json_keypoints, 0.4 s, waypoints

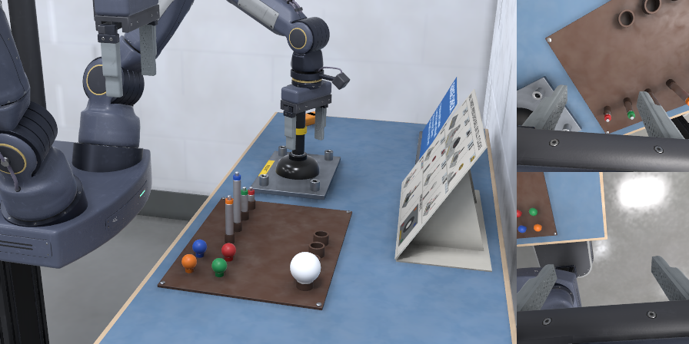R 366 -376 1229, 0 0 -100, 0 -100 0, 110. L 521 157 971, 0 1 -100, -53 -85 -1, 80. Base. Camera 774 -1291 1482, -22 90 -37, 97 24 1
{"right": {"points": [366.1, -375.6, 1348.5, 365.8, -310.6, 1228.5, 365.9, -440.6, 1228.6]}, "left": {"points": [520.8, 155.9, 1091.2, 494.5, 114.0, 970.9, 547.5, 199.3, 971.6]}, "base": [0.0, 0.0, 0.000]}

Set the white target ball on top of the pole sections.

{"right": {"points": [366.1, -375.9, 1348.3, 365.9, -310.9, 1228.4, 365.9, -440.9, 1228.3]}, "left": {"points": [549.0, 18.3, 1041.9, 521.8, -23.7, 921.8, 576.7, 60.4, 922.0]}, "base": [-0.2, -0.1, 0.000]}
